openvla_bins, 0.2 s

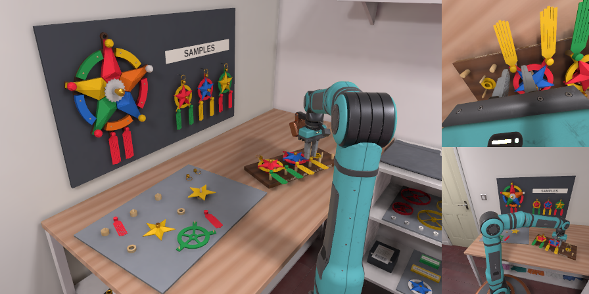R 364 31 1377, 1 90 44, -85 24 -47, 26. Camera 708, -1 -90 -44

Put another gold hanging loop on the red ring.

101 119 121 129 139 134 60
